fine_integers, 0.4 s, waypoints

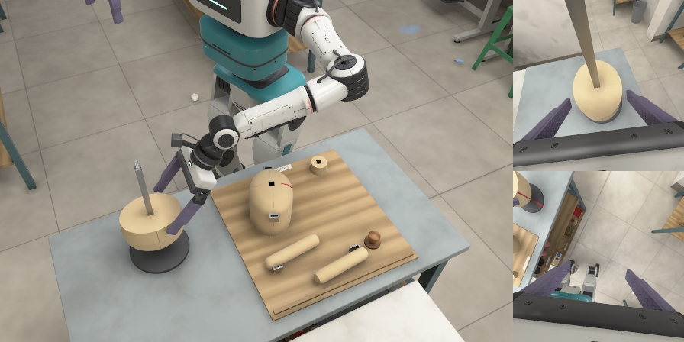R 411 -158 428, 0 0 -100, 0 -100 0, 128. L 609 311 160, 57 -25 -78, -41 -91 0, 128. Base. Camera 946 953 1078, -47 -47 -75, -70 71 0
41127,-15762,42838,-31415,-6,5,12800,60945,31131,16036,27842,-5969,9692,12800,0,0,0

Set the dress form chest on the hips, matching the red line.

41142,-15746,42841,-31423,-4,-7,12800,54963,33734,18856,25319,-11201,8261,12800,7,-3,-2
